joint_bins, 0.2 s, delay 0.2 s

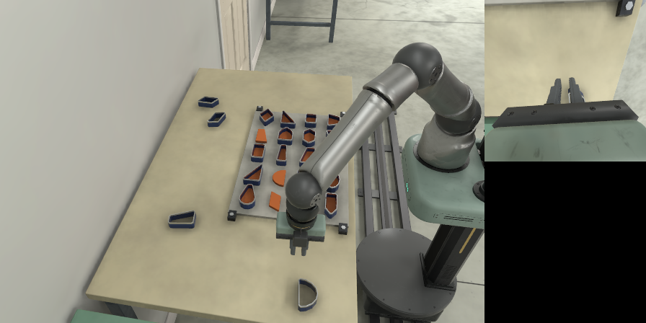R joints -45 42 3 82 -3 57 135, 450 441 72, 0 -1 -100, -100 -7 0, 15. Torso joints 507. Base. Camera 441 1004 915, 17 -70 -69, -98 -19 -5

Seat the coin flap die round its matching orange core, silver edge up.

121 141 128 107 128 136 132 36 128 128 128 128
